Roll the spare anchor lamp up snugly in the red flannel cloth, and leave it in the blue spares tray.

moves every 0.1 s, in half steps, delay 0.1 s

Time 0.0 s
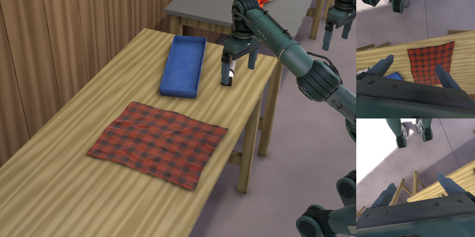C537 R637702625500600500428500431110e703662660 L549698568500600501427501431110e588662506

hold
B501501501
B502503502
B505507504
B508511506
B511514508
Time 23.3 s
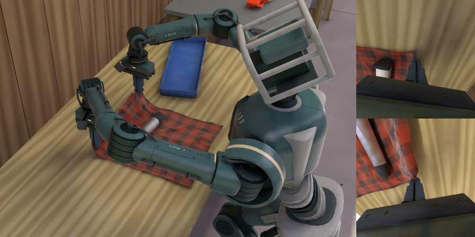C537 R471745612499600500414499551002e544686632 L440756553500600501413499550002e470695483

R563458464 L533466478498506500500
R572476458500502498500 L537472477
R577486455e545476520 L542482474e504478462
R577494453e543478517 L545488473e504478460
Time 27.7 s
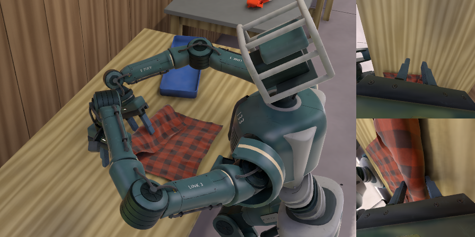C537 R478762570550582471429557541040e521705610 L458729497499600500415499553030e485689428

R500500500507500514490
R500498500514500523490
R502496500518500530490
R502496500519500535490e525448528
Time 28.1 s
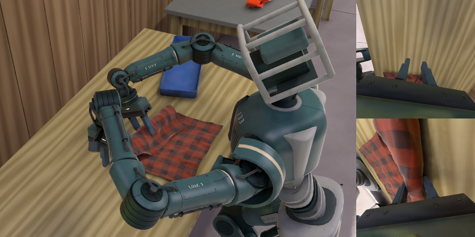C537 R478762570537591479422542546039e525700615 L458729497499600500415499553030e485689428

R500496498519500535500
R500494498520500533500
R502494498518500532500
R502494498518500532500
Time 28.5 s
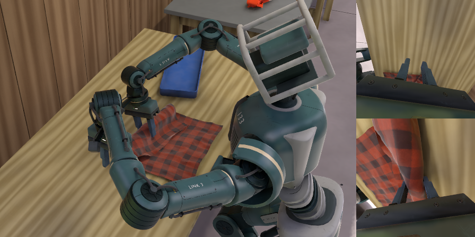C537 R478761570510599494414512550039e530690618 L458729497499600500415499553030e485689428

R502494500519502535500
R500494498519500535500
R502496498518500532500
R502498498518500532500
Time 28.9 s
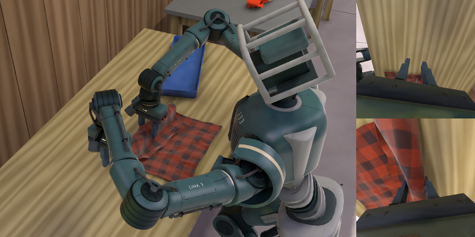C537 R479760570489599506415487550039e534681619 L458729497499600500415499553030e485689428

R500498498520500533500
R500498498520500533500e506460473
R502500498520500533500
R502502498517500534500
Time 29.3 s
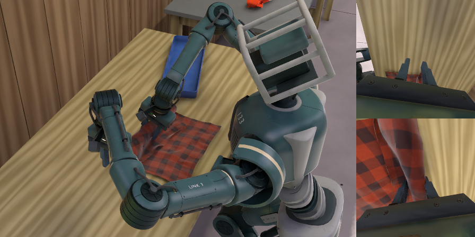C537 R479760570466592521421460546039e535674613 L458729497499600500415499553030e485689428

R502502498517500534500
R502504498520500533500
R500502498518500530500
R500502498512500521500
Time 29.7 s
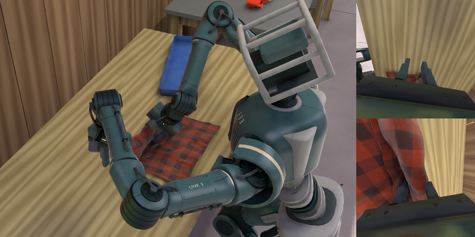C537 R479761569446578532433437539039e532671606 L458729497499600500415499553030e485689428

hold
hold
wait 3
R500502502
hold
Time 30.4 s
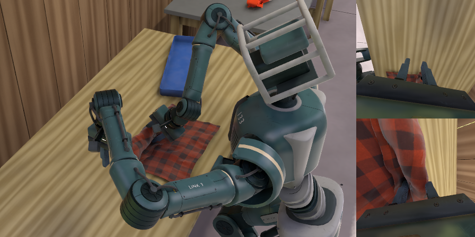C537 R479761569443575534435434538039e532671604 L458729497499600500415499553030e485689428

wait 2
R505500497500500500510
R509500496500500500507
R514498493
R516496491
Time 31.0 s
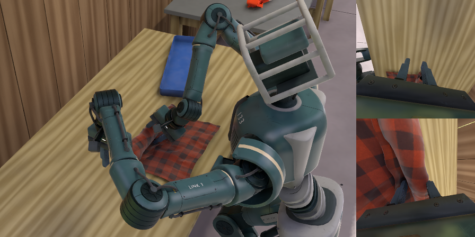C537 R481761569443575533435434538046e532671604 L458729497499600500415499553030e485689428

R511498494
R505500497
hold
hold
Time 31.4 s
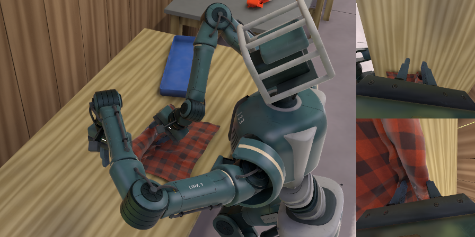C537 R482761568443575534435434538047e532670604 L458729497499600500415499553030e485689428

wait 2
R507484497493500486521
R513470495484500470500
R511468494479500465500
R505480495479500465500
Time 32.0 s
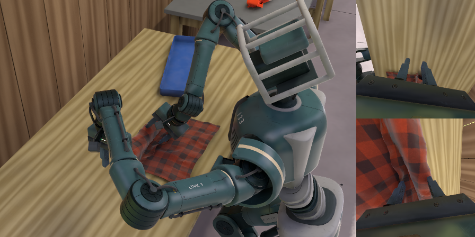C537 R484757567453584528428446542065e536668610 L458729497499600500415499553030e485689428

R498490500479500465500
R493494505481500463500
R492498507481500463500
R491498504481500465500
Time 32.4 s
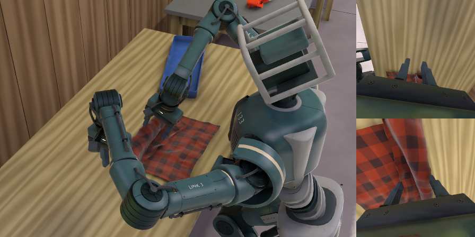C537 R484754567477596514417473549068e537674617 L458729497499600500415499553030e485689428

R491500504479500465500
R491500506479500465500
R492506507481500465500
R493512505481500465500
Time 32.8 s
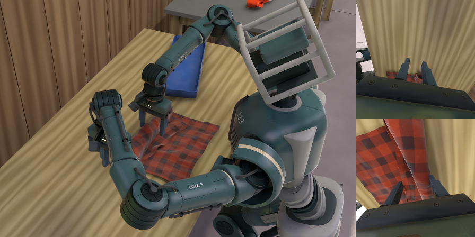C537 R482754568502600498414503551068e534683620 L458729497499600500415499553030e485689428

R496522501481500465500
R500528500481500465500
R507530497481500465500
R509526496482500468500e477544483
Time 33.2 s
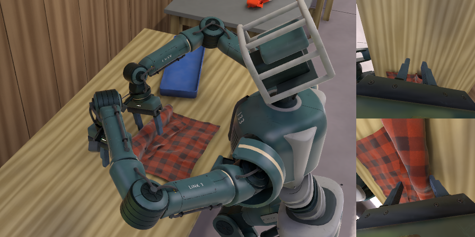C537 R481759568527595484418532548068e528694618 L458729497499600500415499553030e485689428

R507516495488500479500 Le502494500
hold
R502502500
hold
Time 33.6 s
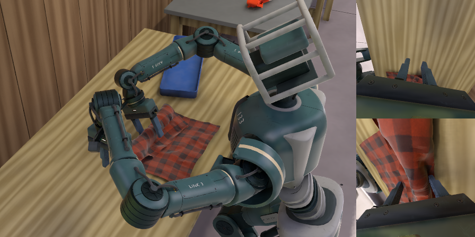C537 R482762568539589477423545545068e526698616 L458729497499600500415499553030e485688428

hold
R505504497493500484460
R509506496485500472460
R507508495488500479460
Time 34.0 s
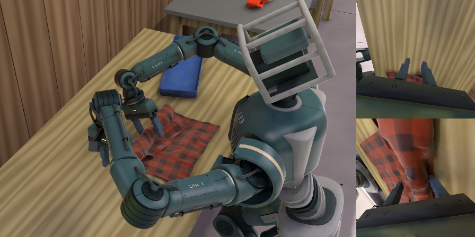C537 R483762567544586474426551544062e524701614 L458729497499600500415499553030e485688428

R505508497495500493460
R505504497503500505460
R502500498508500512490
R500498500514500521490
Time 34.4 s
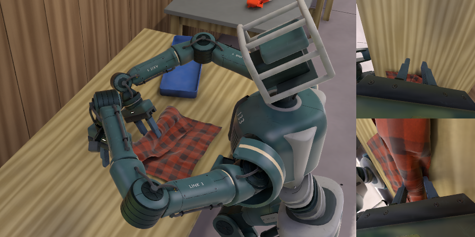C537 R484762567547584472428554543039e525701615 L458729497499600500415499553030e485688428

R500498500516500530490
R500496500519500535500
R500494500519500535500
R500494500520500533500
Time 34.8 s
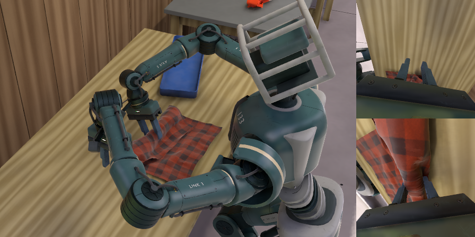C537 R484762567528595484418532548039e529692619 L458729497499600500415499553030e485688428

R500494500520500533500
R500494498520500533500e519450498
R502494498520500533500
R502496498520500533500
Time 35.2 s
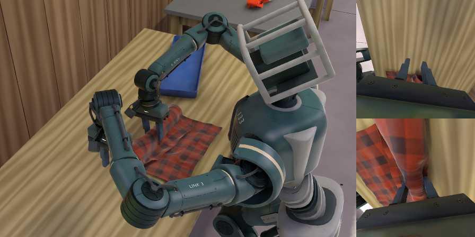C537 R484761567504600498414505551039e533682619 L458729497499600500415499553030e485688428

R500496498517500534500
R500498500518498532500
R502498498520498533500
R502500498520500533500
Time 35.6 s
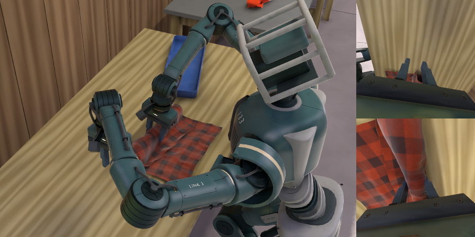C537 R484761567480597512416477549039e535674615 L458729497499600500415499553030e485688428

R500500498517500534500e502464460
R500502500518500532500
R500502500520500533500
R502504498520502533500
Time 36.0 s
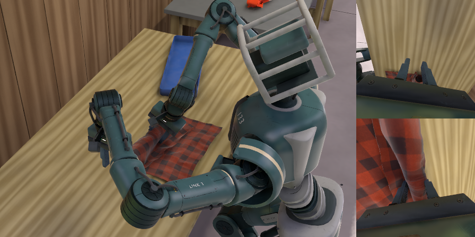C537 R484761566457587525425451544039e535668606 L458729497499600500415499553030e485688428

R502504498518500532500
R500502500510500520500
hold
R500500500
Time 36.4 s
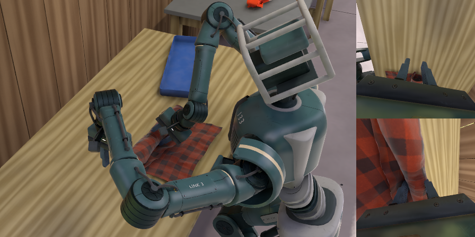C537 R485762566443575533436434538039e532668600 L458729497499600500415499553030e485688428

hold
R500500498500500500510
R504498499502500500507
R509498496
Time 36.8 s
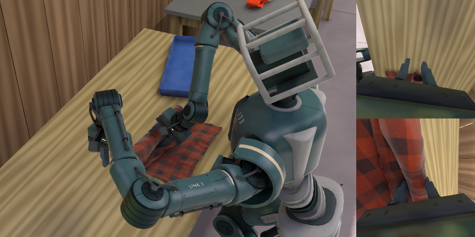C537 R485761566443575534436434538046e532668600 L458729497499600500415499553030e485688428

R514498493
R516498491
hold
hold
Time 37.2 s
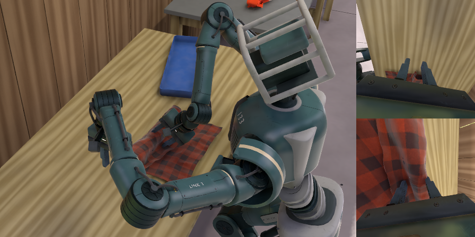C537 R488761565443575534436433538046e532667598 L458729497499600500415499553030e485688428

R500500500
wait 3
R507484495491500486522
R514470493484500470500
R507468497479500465500
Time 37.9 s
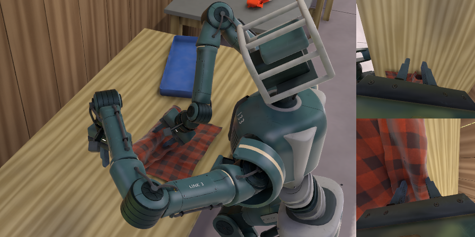C537 R489759564448580531431439540054e535665603 L458729497499600500415499553030e485688428

R495480503479500465500
R484490509479500465500
R477494512481500463500
R477498514481500463500
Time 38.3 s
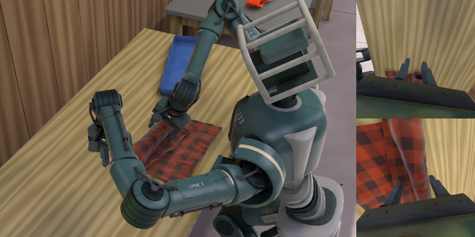C537 R487755565470594517419466548068e538670614 L458729497499600500415499553030e485688428

R477500514481500465500
R476500515479500465500
R477500514481498465500
R481506510481498465500
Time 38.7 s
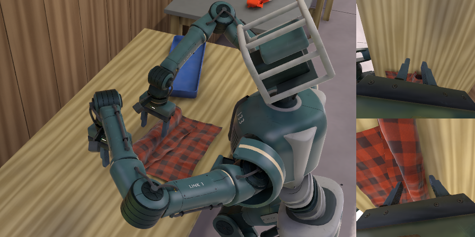C537 R482754568496600502414495551068e535680619 L458729497499600500415499553030e485688428

R489512506481500465500
R497520504481500465500
R502528500481500465500
R507530497481500465500
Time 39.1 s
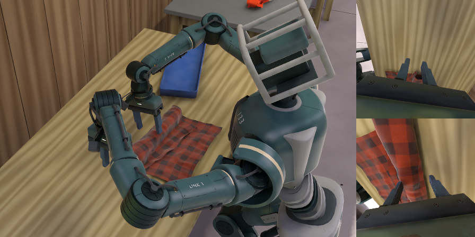C537 R480757569521597487416525549068e529691618 L458729497499600500415499553030e485688428

R508526493482500468500
R507516495488500479500
hold
hold
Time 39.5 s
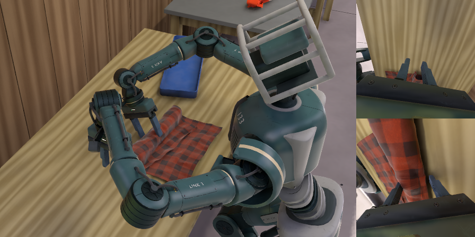C537 R481762568539589477423545545068e526698616 L458729497499600500415499553030e485688428

hold
R509500494
R519500488e505488505
R517500489
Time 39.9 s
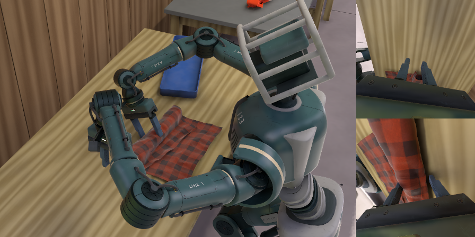C537 R483762567539589477423545545068e526697616 L458729497499600500415499553030e485688428

hold
hold
hold
R509504496493500486460
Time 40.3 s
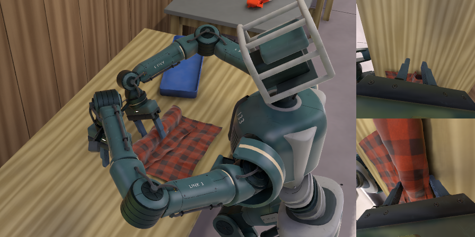C537 R484762566539589477423545545068e527696617 L458729497499600500415499553030e485688428

R514506493485500472460
R511506494488500477460
R507504495496500491460
R505502497503500505490
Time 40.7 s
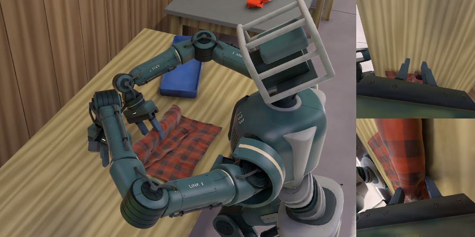C537 R486763565550582471430557542040e525701615 L458729497499600500415499553030e485688428

R500498500507500514490
R498494502514500523490
R496492501516500530490
R496488501517500534500
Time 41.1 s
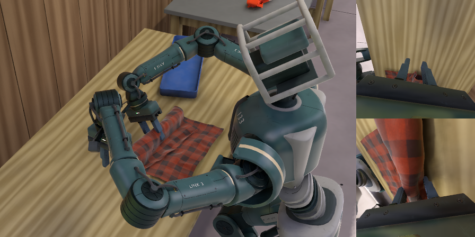C537 R486762566536591479422542546040e528695618 L458729497499600500415499553030e485688428

R495488503519500535500
R495486503520500533500e522446503
R498488502518500532500
R498488502518500532500
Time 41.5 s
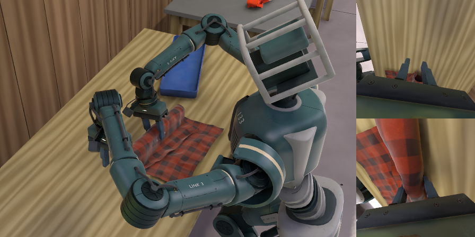C537 R485759566513599492415515550040e532685619 L458729497499600500415499553030e485688428

R496488501520500533500
R496490501520500533500
R498492502520498533500
R500496502519498535500
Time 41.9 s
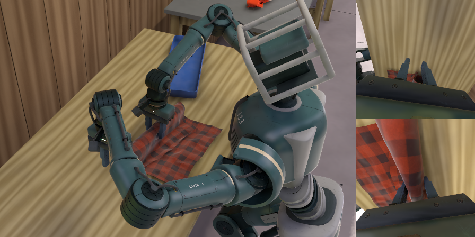C537 R485758566489599507415487550040e536676617 L458729497499600500415499553030e485688428

R500498498517500534500
R505500495518500532500
R509502494520500533500
R514508493520500533500e497464446
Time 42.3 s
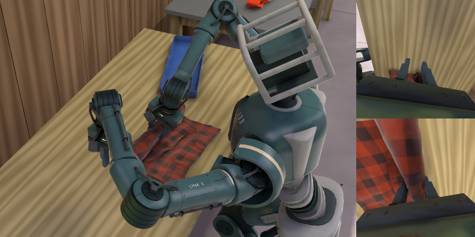C537 R485758566466592520421460546039e537668610 L458729497499600500415499553030e485688428

R514514491519500535500
R514516491519500535500
R512516492516500532500
R507510495510502519500
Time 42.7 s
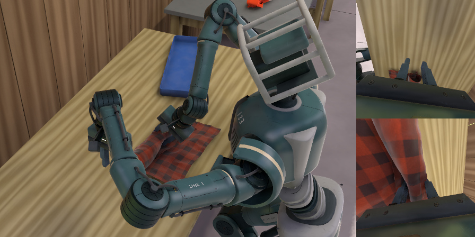C537 R488761564445577532433436539039e533665597 L458729497499600500415499553030e485688428

hold
R500500500500500500500
hold
hold
